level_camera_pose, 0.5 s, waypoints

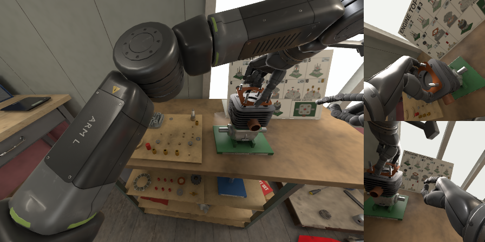R 358 231 233, -32 82 47, 30 -38 87, 0, tips 33 78 94, 29 110 121, 5 40 64, -10 38 59, -22 37 55. L 211 201 347, -30 95 -2, -9 -4 -99, 49, tips 11 -2 124, 15 -87 125, 6 -44 67, -10 -42 59, -22 -40 54. Base. Head 25 30. Camera 409, -5 64 77, 100 8 0
R589558308468582547530462587000t500500500i500500500m500500500r500500500l500500500 L553550337470595498491496401049t500500500i500500500m500500500r500500500l500500500 B500500500 E500500

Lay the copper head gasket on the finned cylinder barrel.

Rt500501500r500499500 L552553337470595501490498400071t504513499i500481498m500500507r501503505l501502505
